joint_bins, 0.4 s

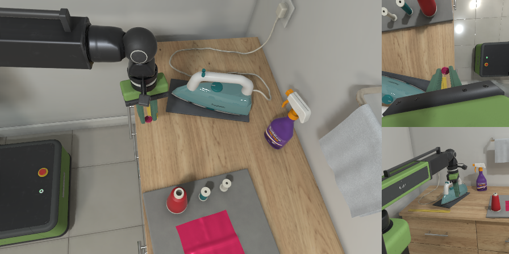R joints 7 181 -4 -88 -107, 750 -110 140, 2 -8 -100, -98 -18 0, 22. Torso joints 735. Camera 738 -515 813, 17 46 -87, 98 -17 10

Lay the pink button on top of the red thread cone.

142 144 101 142 109 2 128
